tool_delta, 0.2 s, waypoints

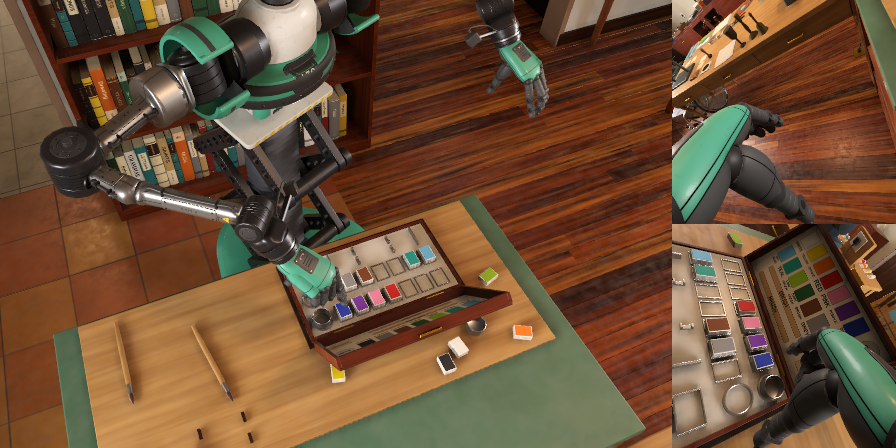R -33 978 598, -2 100 3, 93 3 -38, 70, tips 15 -12 123, 15 102 125, 6 44 74, -10 40 66, -21 39 59. L 409 927 1083, 1 100 0, -73 1 69, 96, tips 15 12 123, 21 -106 124, 4 -106 125, -13 -107 122, -28 -104 102. Base. Camera 1075, 0 79 61, 100 0 0

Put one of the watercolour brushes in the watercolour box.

R489485500500500500489t500512501i499492500m500500500r500500499l500500500 L500500500499501501500
